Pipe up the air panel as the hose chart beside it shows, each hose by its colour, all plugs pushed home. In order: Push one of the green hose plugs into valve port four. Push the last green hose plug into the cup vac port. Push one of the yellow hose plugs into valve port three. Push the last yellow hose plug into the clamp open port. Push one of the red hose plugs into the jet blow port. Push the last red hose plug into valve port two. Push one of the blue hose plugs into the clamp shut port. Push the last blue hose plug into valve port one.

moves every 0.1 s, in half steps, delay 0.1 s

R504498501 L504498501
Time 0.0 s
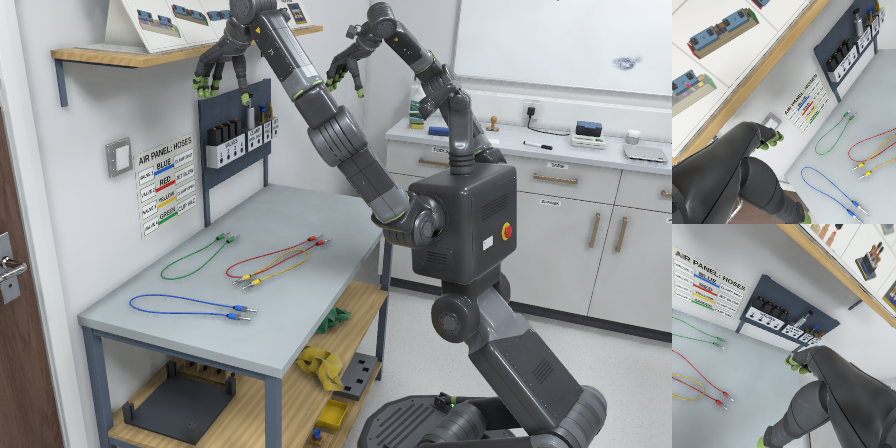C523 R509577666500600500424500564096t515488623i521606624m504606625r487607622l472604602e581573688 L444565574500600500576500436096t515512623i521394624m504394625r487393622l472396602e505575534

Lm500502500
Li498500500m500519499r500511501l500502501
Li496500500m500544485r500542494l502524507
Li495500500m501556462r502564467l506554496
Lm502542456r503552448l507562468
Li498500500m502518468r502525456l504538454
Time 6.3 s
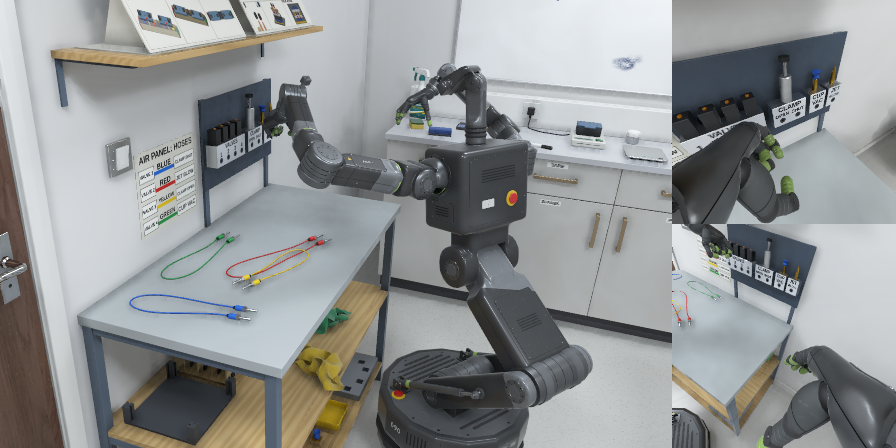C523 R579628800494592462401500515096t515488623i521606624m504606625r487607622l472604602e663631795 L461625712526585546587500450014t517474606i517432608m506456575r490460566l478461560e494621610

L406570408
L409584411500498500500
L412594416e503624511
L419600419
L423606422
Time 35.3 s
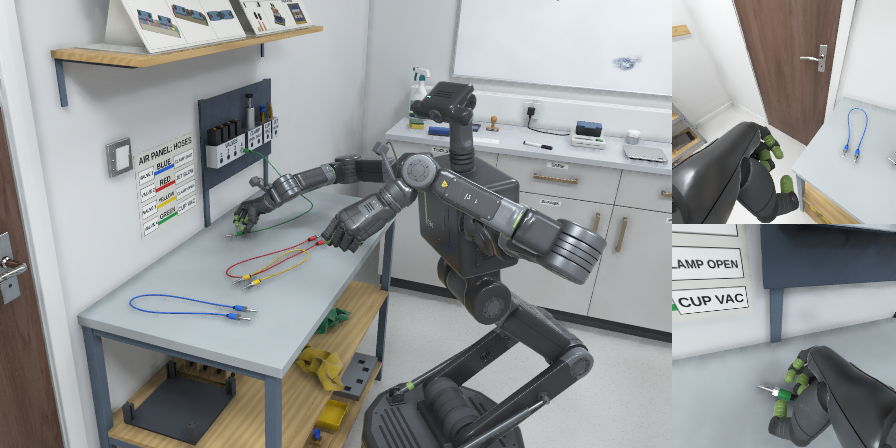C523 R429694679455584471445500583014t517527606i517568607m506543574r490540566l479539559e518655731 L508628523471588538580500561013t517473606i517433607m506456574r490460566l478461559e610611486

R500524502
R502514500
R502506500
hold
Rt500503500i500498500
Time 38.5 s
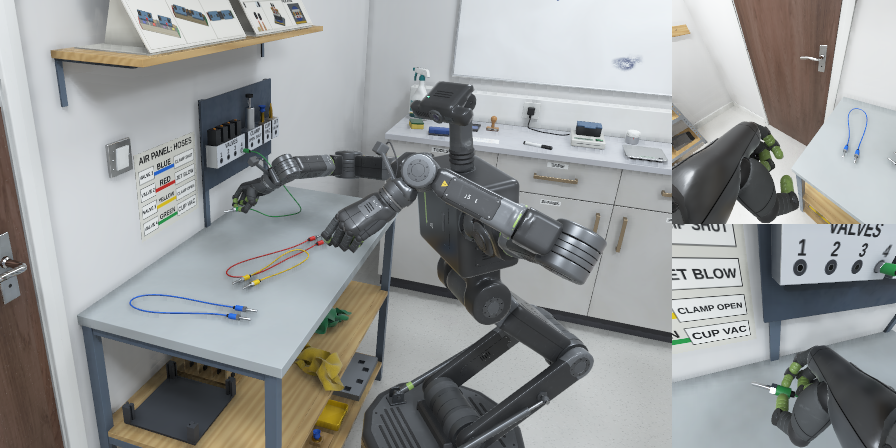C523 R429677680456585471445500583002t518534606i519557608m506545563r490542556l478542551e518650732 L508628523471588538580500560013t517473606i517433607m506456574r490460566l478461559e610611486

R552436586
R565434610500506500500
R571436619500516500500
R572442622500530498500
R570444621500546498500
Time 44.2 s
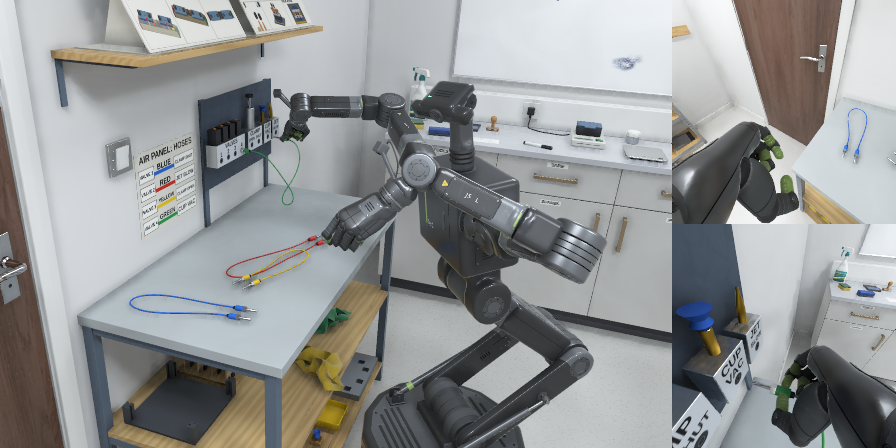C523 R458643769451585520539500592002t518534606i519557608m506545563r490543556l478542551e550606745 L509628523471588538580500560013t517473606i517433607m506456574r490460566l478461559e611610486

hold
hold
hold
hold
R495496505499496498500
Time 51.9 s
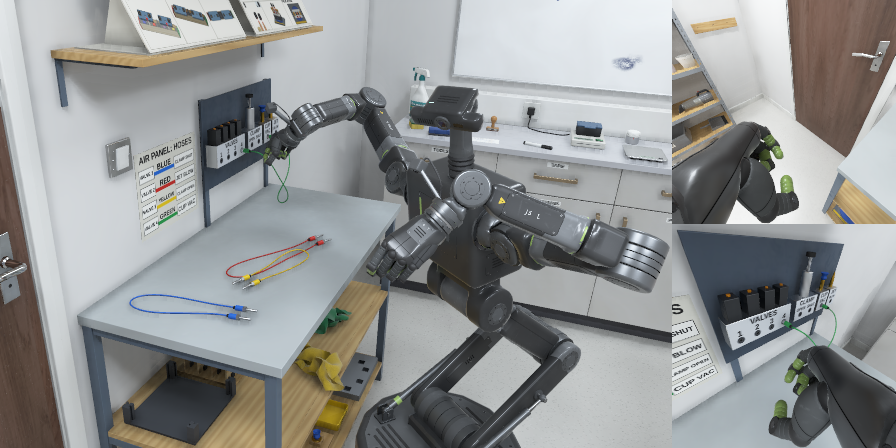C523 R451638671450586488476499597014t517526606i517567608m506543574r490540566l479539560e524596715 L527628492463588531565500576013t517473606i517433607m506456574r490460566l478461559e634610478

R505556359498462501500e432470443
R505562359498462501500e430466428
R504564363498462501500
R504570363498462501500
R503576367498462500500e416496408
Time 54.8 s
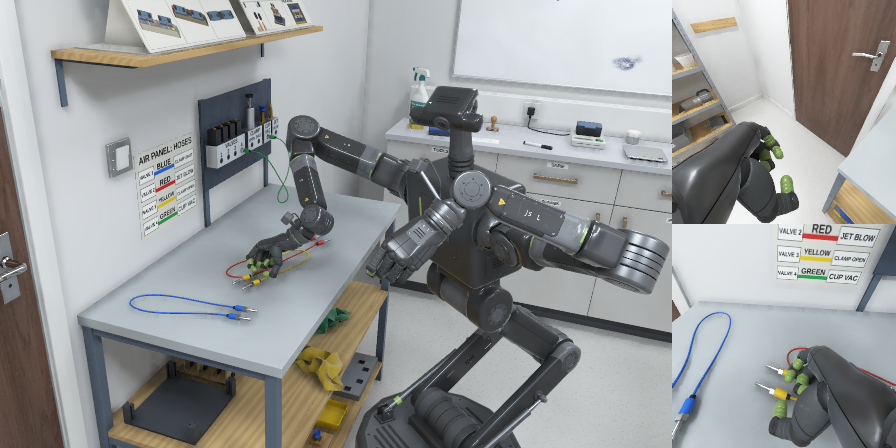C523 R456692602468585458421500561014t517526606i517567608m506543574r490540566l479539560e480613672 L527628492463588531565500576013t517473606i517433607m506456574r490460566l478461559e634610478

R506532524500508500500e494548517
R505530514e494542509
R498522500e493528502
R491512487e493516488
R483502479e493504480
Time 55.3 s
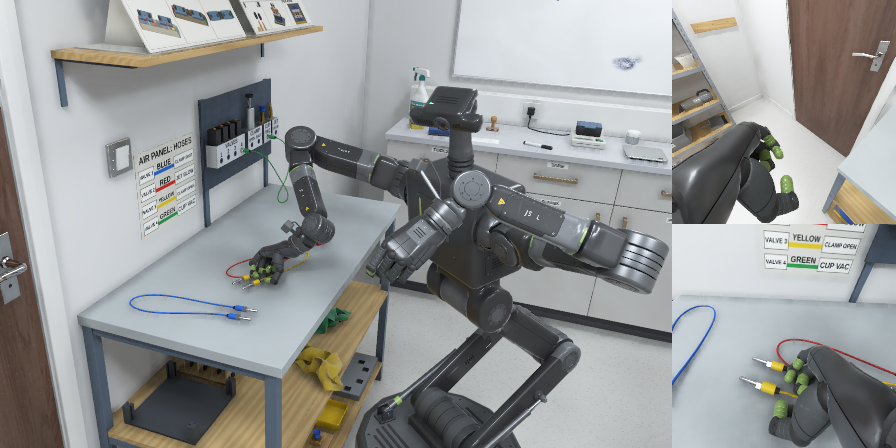C523 R456699604466585459423500564014t517526606i517567608m506543574r490540566l479539560e478621673 L527628492463588531565500576013t517473606i517433607m506456574r490460566l478461559e634610478

R481500479
R486500484
hold
R500498500
hold
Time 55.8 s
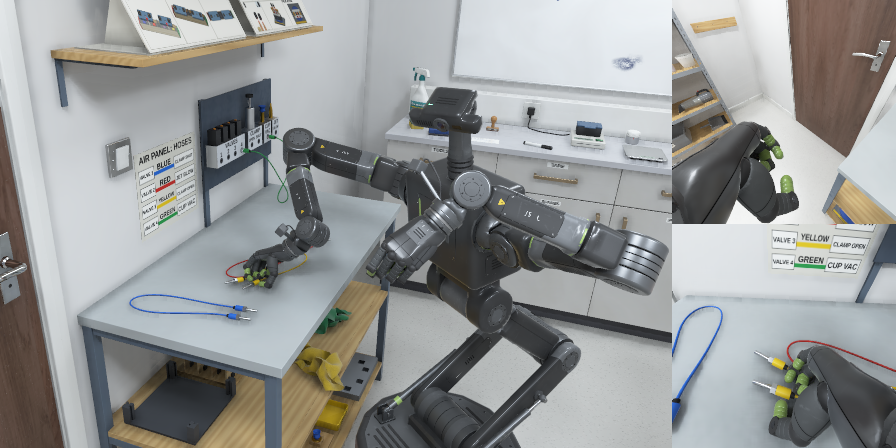C523 R453699600466585459423500563014t517526606i517567608m506543574r490540566l479539560e478621670 L527628492463588531565500576013t517473606i517433607m506456574r490460566l478461559e634611478

Rt500505500i500495500
hold
Rt501504500i501495500
Rt501502500i501495500
Ri501495500
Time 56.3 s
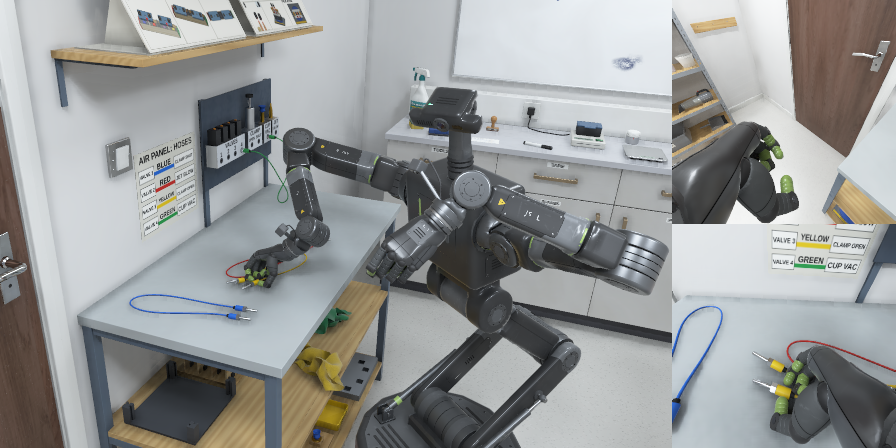C523 R453699600466585459423500563007t518531607i518562608m506543574r490540566l479539560e478621670 L527628492463588531565500576013t517473606i517433607m506456574r490460566l478461559e634611478

Rt500502500i500495500
Rt500503500i500495500
Rt500504500i500499500
Rt500503498i501496498l500500499
Rt501507496i502493496m500500497r500500497l500500498
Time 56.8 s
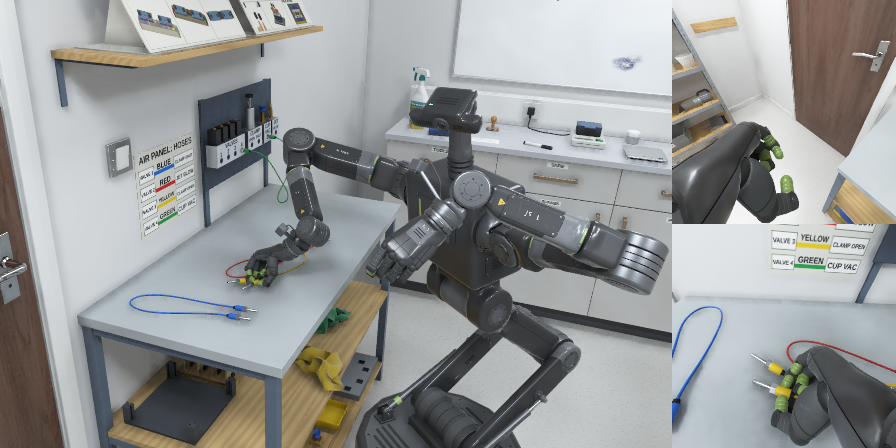C523 R453699600466585459423500563002t518533607i518558608m506543574r490540566l479539560e478621670 L527628492463588531565500576013t517473606i517433607m506456574r490460566l478461559e634611478

Rt501509495i502489494l501500497
Rm500500497r500500497
Rt501509496m500500497r500500497l501501497
Rm500500497
Rm500500497r500500497l500500498
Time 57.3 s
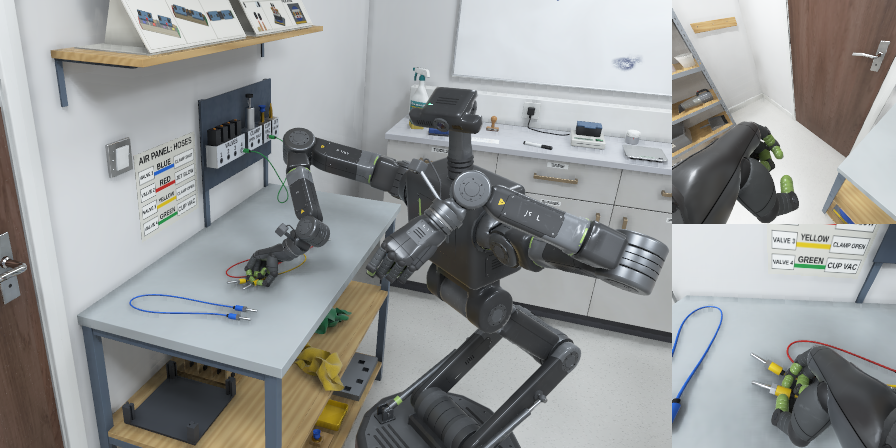C523 R453699600466585459423500563001t518534606i519557608m507544569r491540561l479540556e478621670 L527628492463588531565500576013t517473606i517433607m506456574r490460566l478461559e634611478

Rm500500497r500500497l500500498
R501494502
R501490502m500500497r499501497l500501498
R501484502498500501500
R501480502
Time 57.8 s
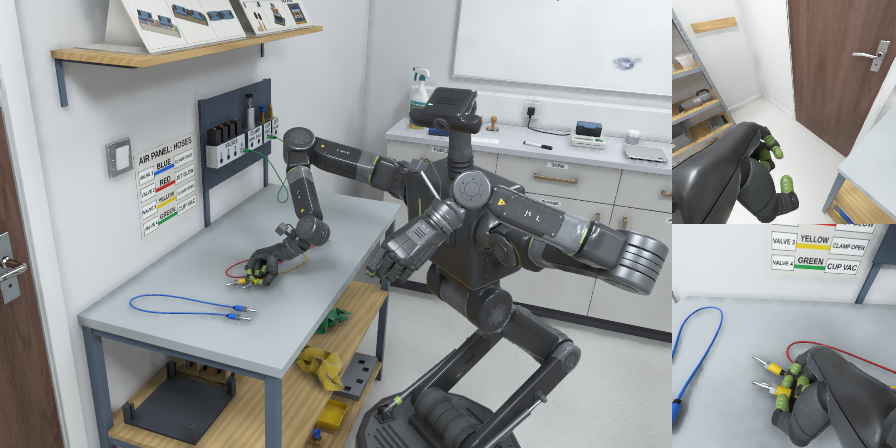C523 R453697600466585459423500563001t518534606i519557608m507544565r490541557l479540553e478620671 L527628492463588531565500576013t517473606i517433607m506456574r490460566l478461559e634611478

R501474504t501510495m500501498r500501499l500501499
R501470504500502500500
R503464505
R503458505498502501500m500501499r500501499l500501499
R504438509497506503500
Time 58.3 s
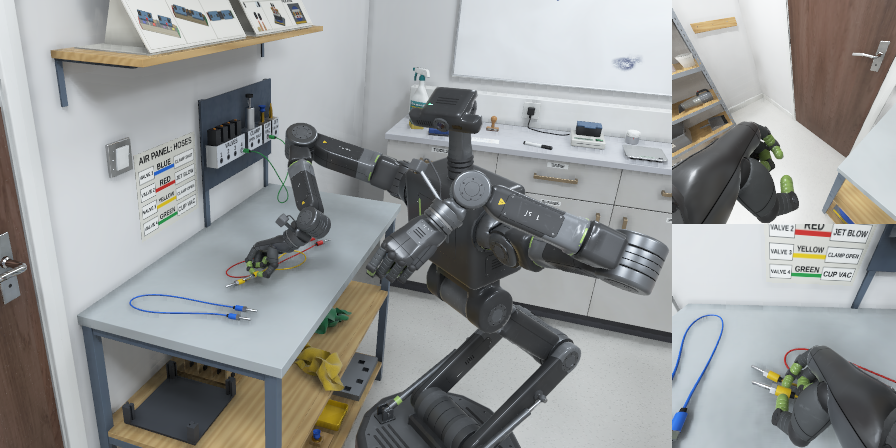C523 R453690601465584459423500564002t518534606i518557608m507545563r490542556l478541552e479617673 L527628492463588531565500576013t517473606i517433607m506456574r490460566l478461559e634611478

R506418516495510505500t501506497i502492496r500501499
R509400521494512507500t500504498i501494497
R509394523492512508500
R508392525492514508500t500506497i500493496
R510394525492514508500t501507497i501492496
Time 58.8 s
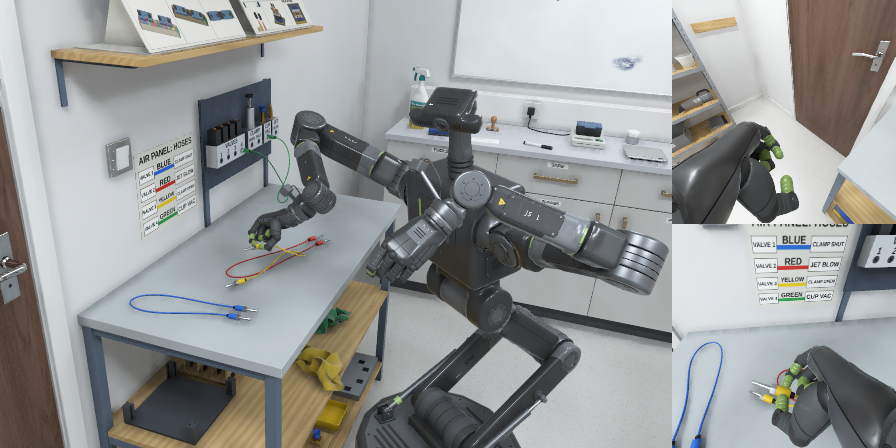C523 R454668605457580458429500571002t517534606i518557608m507545563r490543556l478542551e485608681 L527628492463588531565500576013t517473606i517433607m506456574r490460566l478461559e634611478

R511392528494514509500t501508496e529468532
R511392530494514509500t501509496i502491495e527476532
R511394530494514509500t501510495i502490494
R510394532494514509500
R511394530494514509500
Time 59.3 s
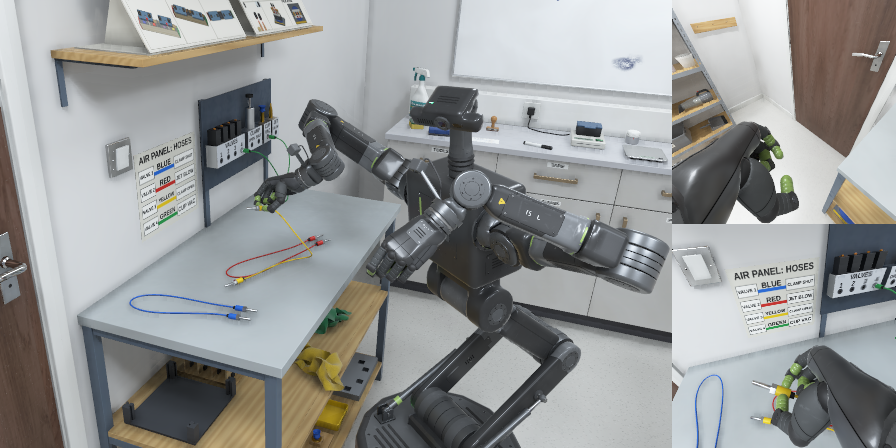C523 R456643612447574459438500578002t517534606i518557608m507545563r490543556l478542551e492601688 L527628492463588531565500576013t517473606i517433607m506456574r490460566l478461559e634610478

R510394532493514511500
R511394530493514511500
R510394532493516511500e546450514
R511394530494516509500e563432512
R511394530496514509500e576426511
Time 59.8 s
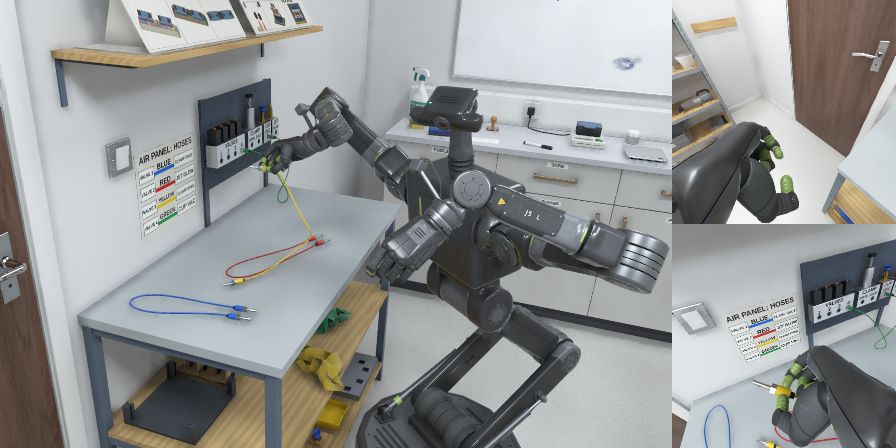C523 R458618619437568461448500585002t517534606i518557608m507545563r490543556l478542551e502591693 L527628492463588531565500576013t517473606i517433607m506456574r490460566l478461559e634610478

R513392530496514509500e572434508
R511394530495514511500e569442505
R511394530495514511500e558454500
R510396527495514511500
R510394527495516511500
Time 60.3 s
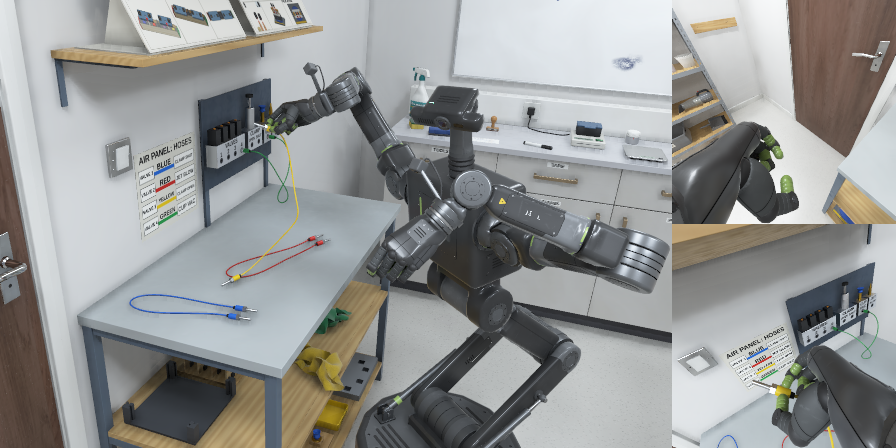C523 R460593626428561466458500591002t517534606i518557608m507545563r490543556l478542551e517578694 L527628492463588531565500576013t517473606i517433607m506456574r490460566l478461559e634610478

R508392525495516511500
R507394520497514512500
R508398518498512510500
R505406514498512510500
R503416511498512510500e517478475
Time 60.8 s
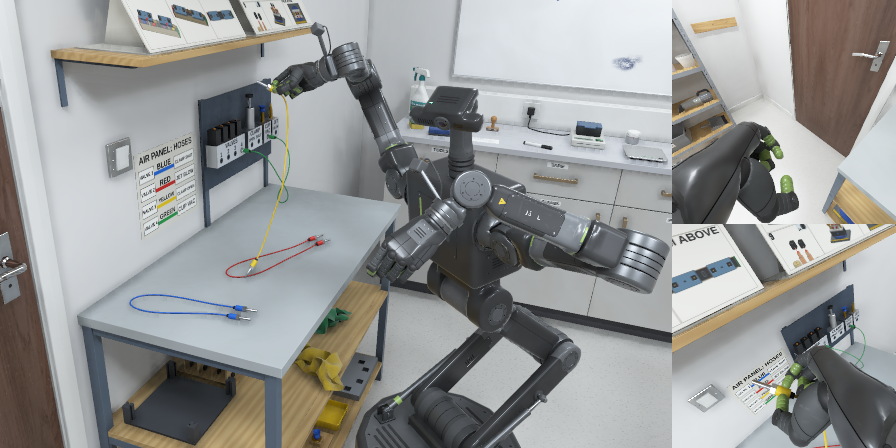C523 R461568631420554473468500595002t517534606i518557608m507545563r490543556l478542551e524571690 L527628492463588531565500576013t517473606i517433607m506456574r490460566l478461559e634610478

R502432507498510508500
R500448506499508506500
R501468504499504504500
hold
hold
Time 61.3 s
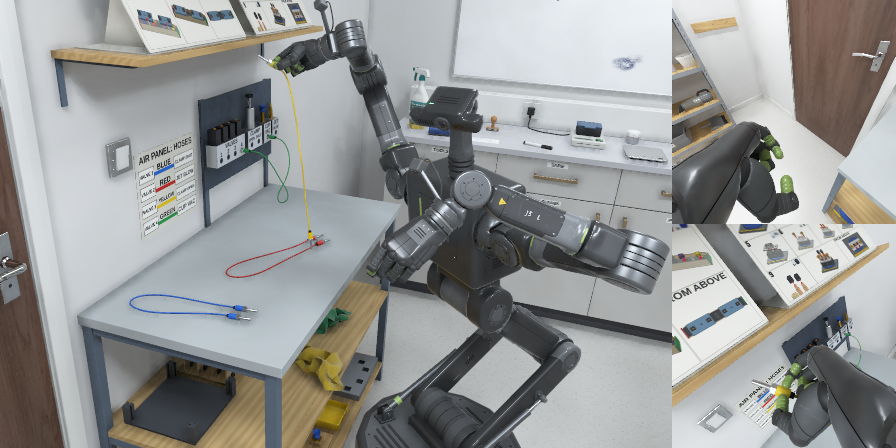C523 R462557632417550477473500596002t517534606i518557608m507545563r490543556l478542551e526568686 L527628492463588531565500576013t517473606i517433607m506456574r490460566l478461559e634610478

hold
hold
hold
hold
R500500502
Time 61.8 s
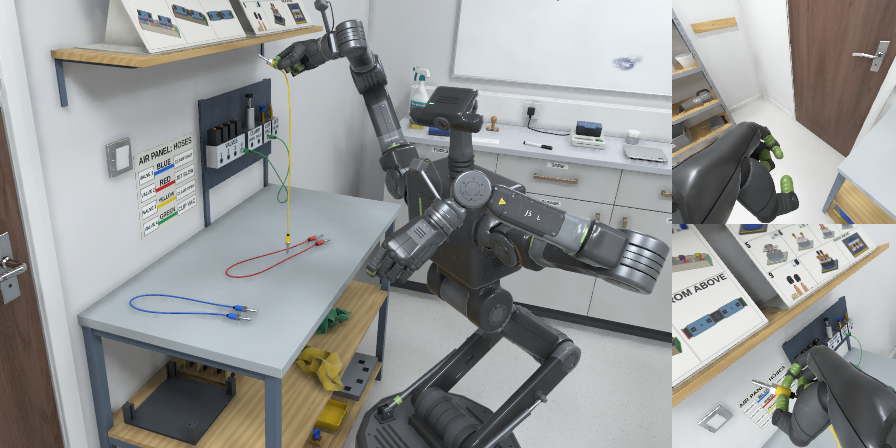C523 R462558632417550477473500596002t517534606i518557608m507545563r490543556l478542551e526568686 L527628492463588531565500576013t517473606i517433607m506456574r490460566l478461559e634610478

hold
hold
hold
hold
hold
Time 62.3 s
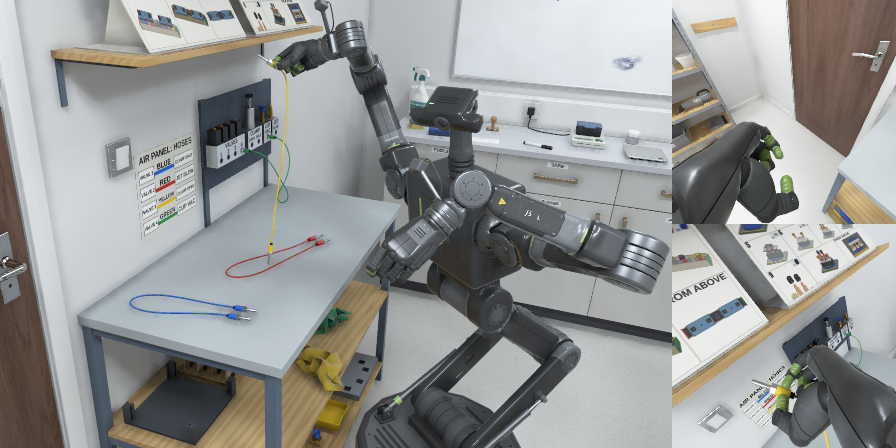C523 R462558632417550477473500596002t517534606i518557608m507545563r490543556l478542551e526568686 L527628492463588531565500576013t517473606i517433607m506456574r490460566l478461559e634610478

hold
hold
hold
hold
hold
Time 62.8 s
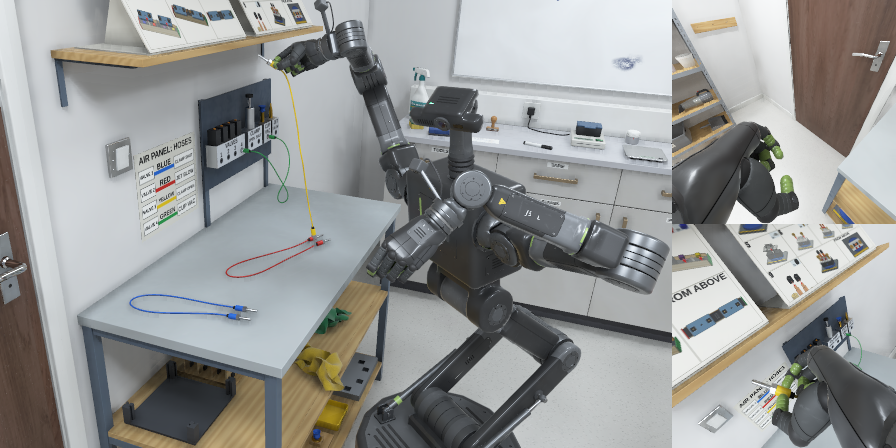C523 R462558632417550477473500596002t517534606i518557608m507545563r490543556l478542551e526568686 L527628492463588531565500576013t517473606i517433607m506456574r490460566l478461559e634610478

hold
hold
hold
hold
hold
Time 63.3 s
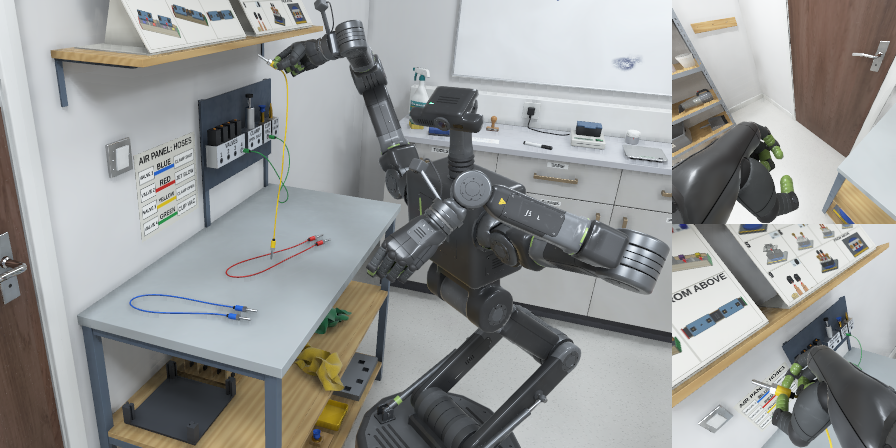C523 R462558632417550477473500596002t517534606i518557608m507545563r490543556l478542551e526568686 L527628492463588531565500576013t517473606i517433607m506456574r490460566l478461559e634610478

hold
hold
hold
hold
hold
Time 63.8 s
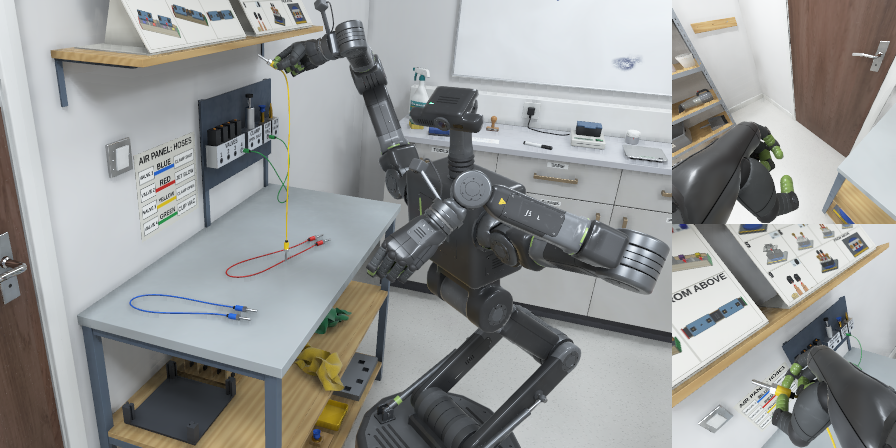C523 R462558632417550477473500596002t517534606i518557608m507545563r490543556l478542551e526568686 L527628492463588531565500576013t517473606i517433607m506456574r490460566l478461559e634610478

hold
hold
hold
hold
hold
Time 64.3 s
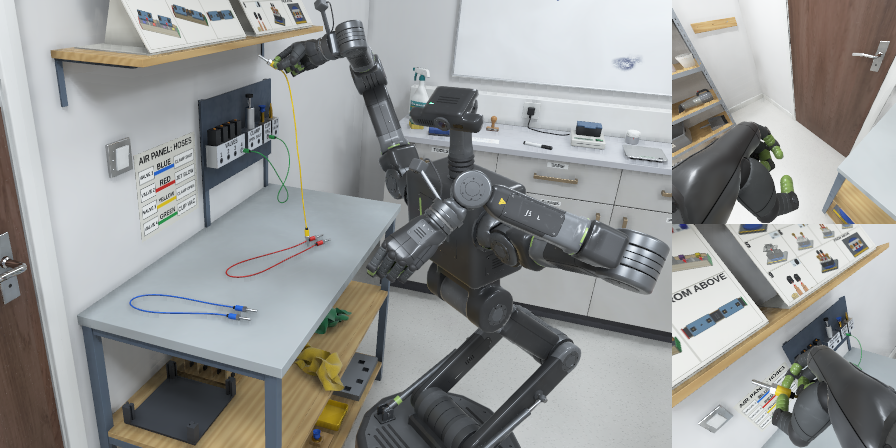C523 R462558632417550477473500596002t517534606i518557608m507545563r490543556l478542551e526568686 L527628492463588531565500576013t517473606i517433607m506456574r490460566l478461559e634610478

hold
hold
hold
hold
hold
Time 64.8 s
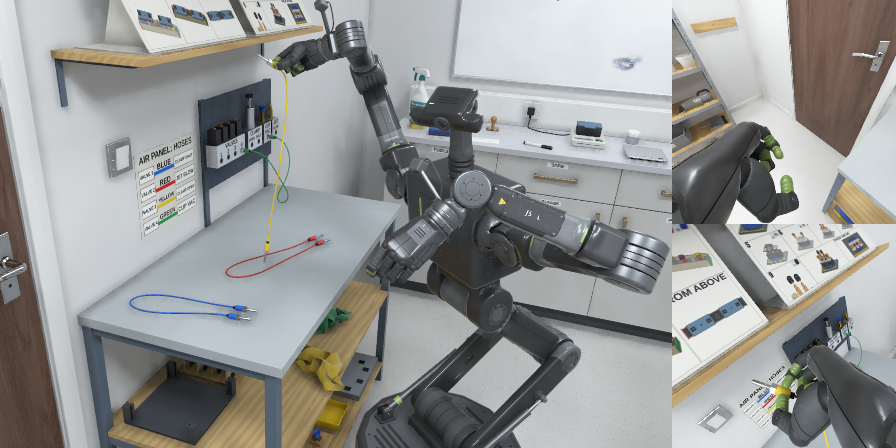C523 R462558632417550477473500596002t517534606i518557608m507545563r490543556l478542551e526568686 L527628492463588531565500576013t517473606i517433607m506456574r490460566l478461559e634610478

hold
hold
hold
hold
Rt501507497i502492496
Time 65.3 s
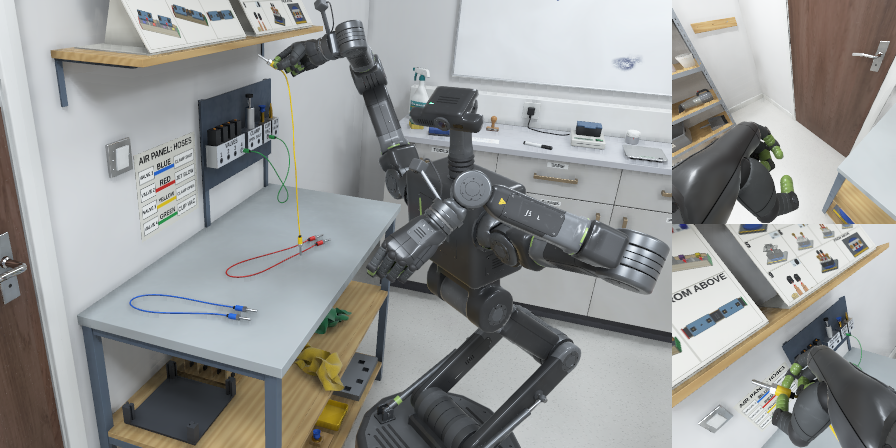C523 R462558632417550477473500596002t517534606i518557608m507545563r490543556l478542551e526568686 L527628492463588531565500576013t517473606i517433607m506456574r490460566l478461559e634610478

Rt501504498i501494497
hold
Rm500500501
Rr500500501
hold
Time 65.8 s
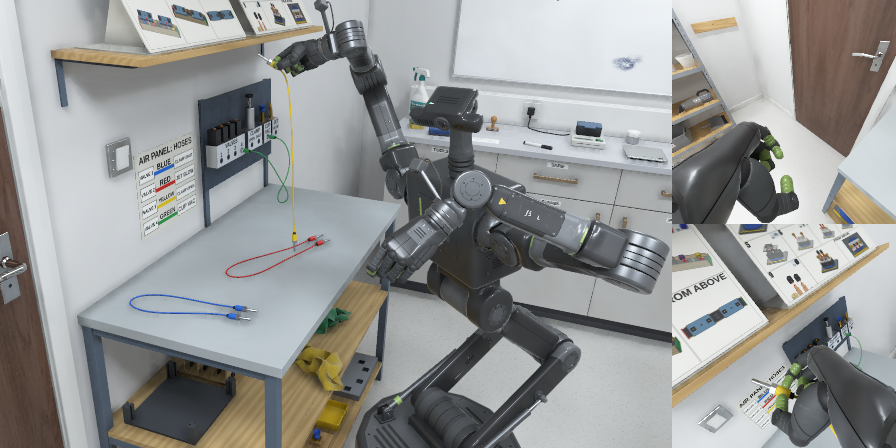C523 R462558632417550477473500596002t518534606i518557608m507545563r490542556l478542551e526568686 L527628492463588531565500576013t517473606i517433607m506456574r490460566l478461559e634610478

Rr499501500
Rt500505498m500500499
hold
hold
Ri501493496
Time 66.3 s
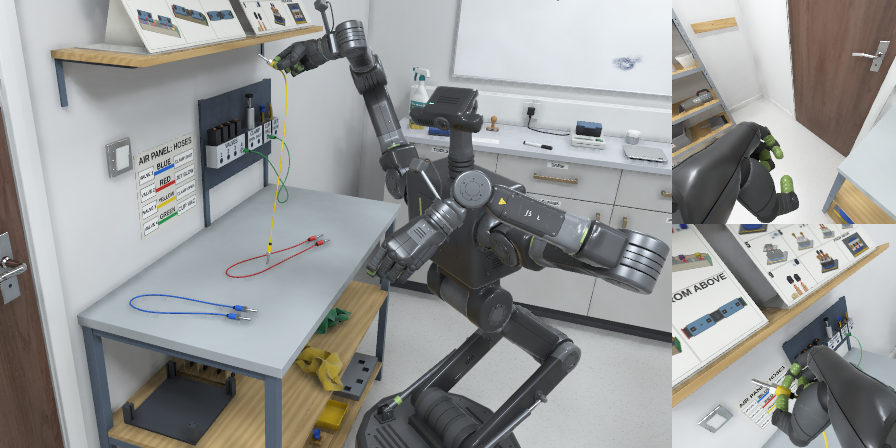C523 R462558632417550477473500596002t518534606i518557608m507545563r489543556l478542551e526568686 L527628492463588531565500576013t517473606i517433607m506456574r490460566l478461559e634610478

Rt501506497
hold
hold
hold
Ri502492496
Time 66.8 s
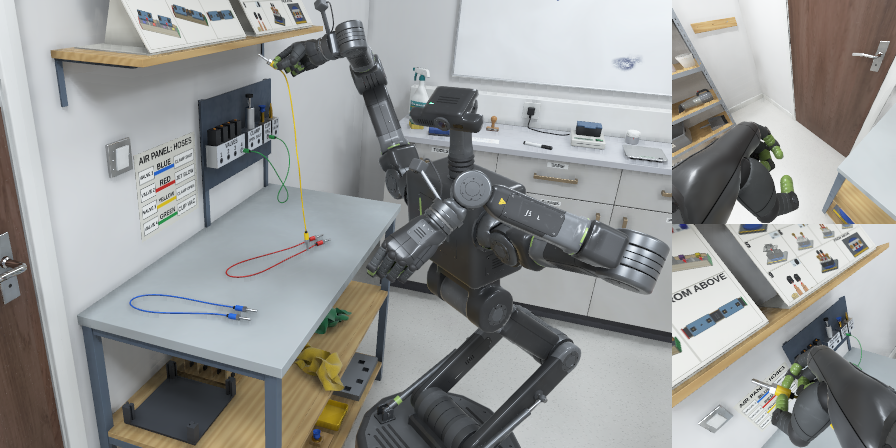C523 R462558632417550477473500596002t518534606i518557608m507545562r489543556l478542551e526568686 L527628492463588531565500576013t517473606i517433607m506456574r490460566l478461559e634610478

hold
Rt501507497
hold
hold
hold
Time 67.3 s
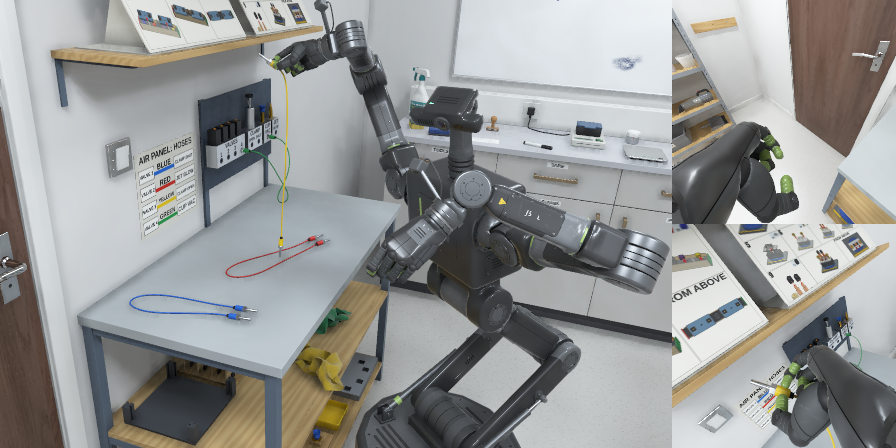C523 R462558632417550477473500596002t518534607i520557609m507545562r489543556l478542551e526568686 L527628492463588531565500576013t517473606i517433607m506456574r490460566l478461559e634610478

hold
hold
hold
hold
hold
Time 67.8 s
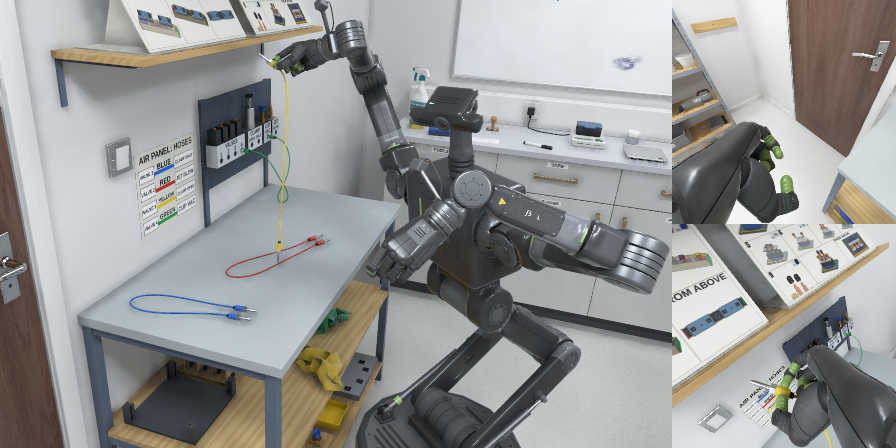C523 R462558632417550477473500596002t518534607i520557609m507545562r489543556l478542551e526568686 L527628492463588531565500576013t517473606i517433607m506456574r490460566l478461559e634610478

hold
hold
hold
hold
hold
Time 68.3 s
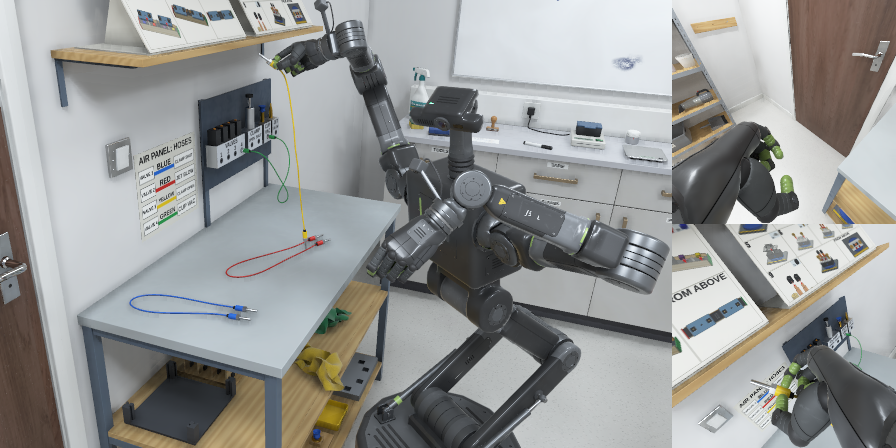C523 R462558632417550477473500596002t518534607i520557609m507545562r489543556l478542551e526568686 L527628492463588531565500576013t517473606i517433607m506456574r490460566l478461559e634610478

hold
hold
hold
hold
hold
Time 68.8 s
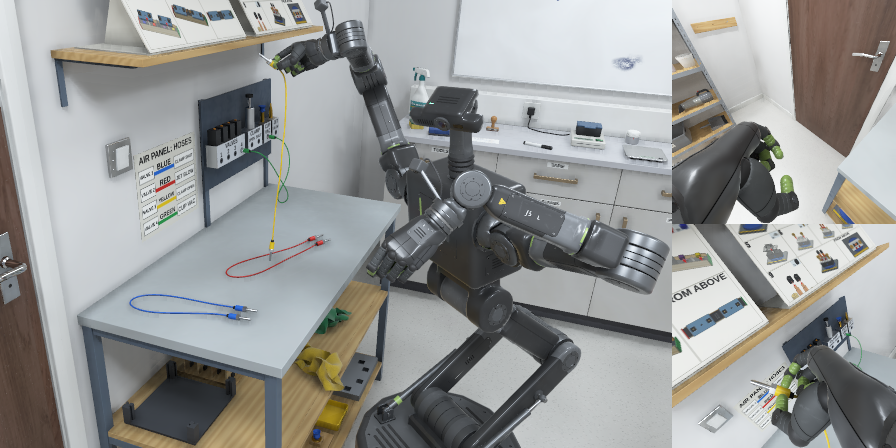C523 R462558632417550477473500596002t518534607i520557609m507545562r489543556l478542551e526568686 L527628492463588531565500576013t517473606i517433607m506456574r490460566l478461559e634610478

hold
hold
hold
hold
hold
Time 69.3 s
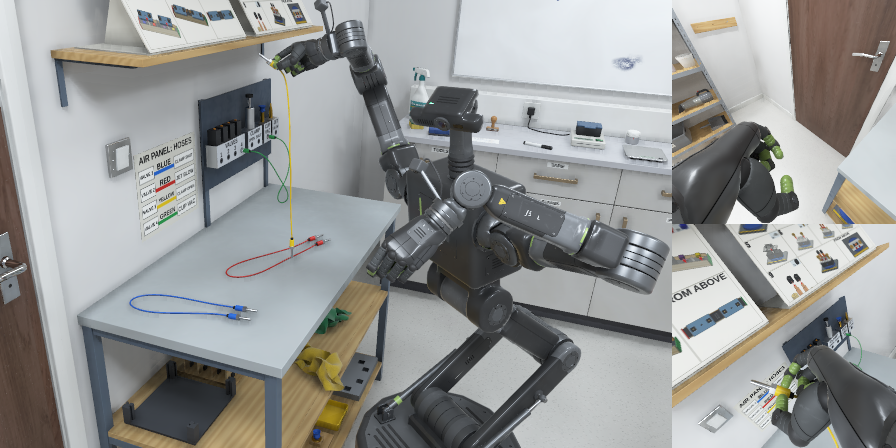C523 R462558632417550477473500596002t518534607i520557609m507545562r489543556l478542551e526568686 L527628492463588531565500576013t517473606i517433607m506456574r490460566l478461559e634610478

hold
hold
hold
hold
hold
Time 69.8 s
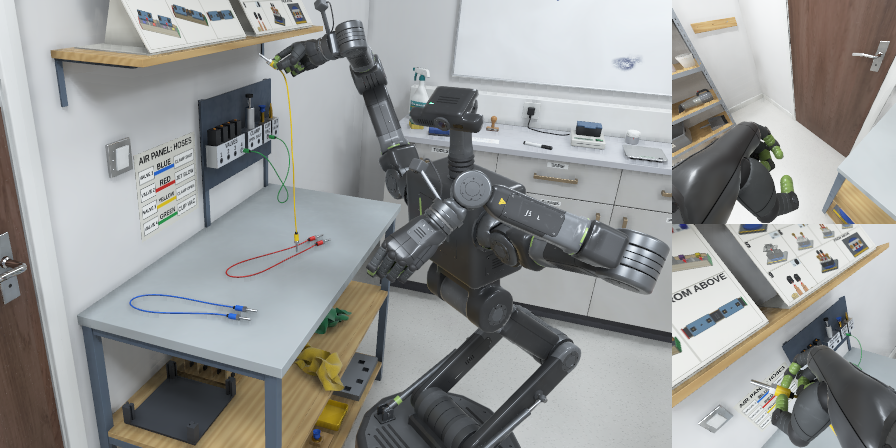C523 R462558632417550477473500596002t518534607i520557609m507545562r489543556l478542551e526568686 L527628492463588531565500576013t517473606i517433607m506456574r490460566l478461559e634610478

hold
hold
hold
hold
hold
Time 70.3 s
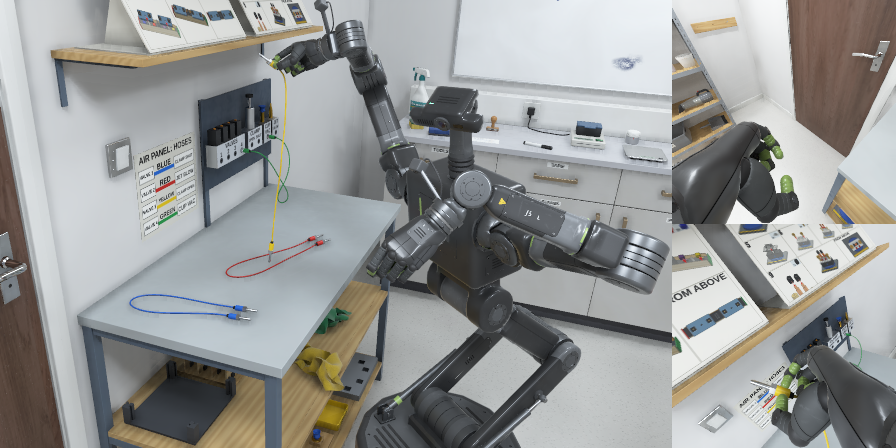C523 R462558632417550477473500596002t518534607i520557609m507545562r489543556l478542551e526568686 L527628492463588531565500576013t517473606i517433607m506456574r490460566l478461559e634610478

hold
hold
hold
hold
hold
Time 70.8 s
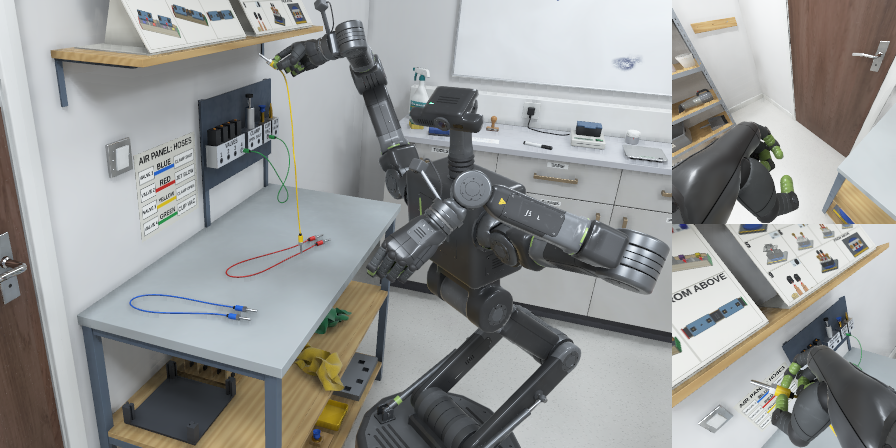C523 R462558632417550477473500596002t518534607i520557609m507545562r489543556l478542551e526568686 L527628492463588531565500576013t517473606i517433607m506456574r490460566l478461559e634610478

hold
hold
hold
hold
hold
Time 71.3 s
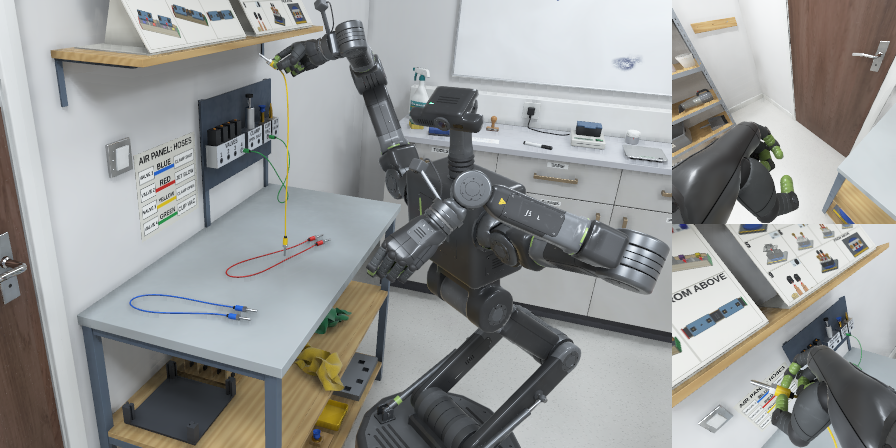C523 R462558632417550477473500596002t518534607i520557609m507545562r489543556l478542551e526568686 L527628492463588531565500576013t517473606i517433607m506456574r490460566l478461559e634610478

hold
hold
hold
hold
hold
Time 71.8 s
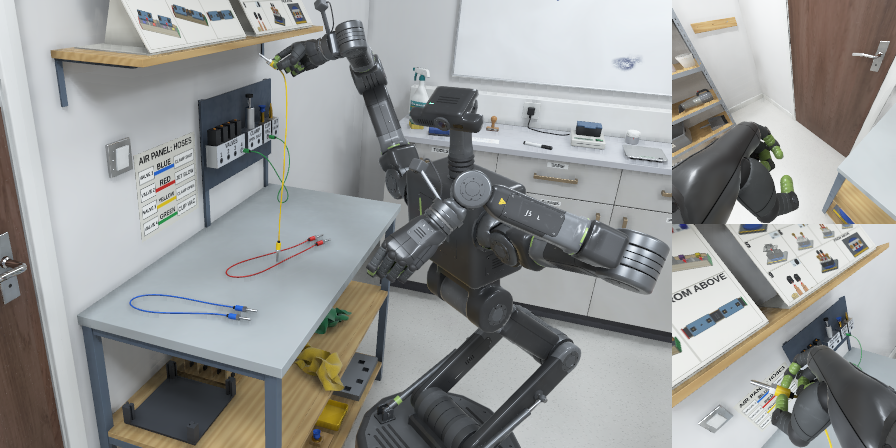C523 R462558632417550477473500596002t518534607i520557609m507545562r489543556l478542551e526568686 L527628492463588531565500576013t517473606i517433607m506456574r490460566l478461559e634610478

hold
hold
hold
hold
hold
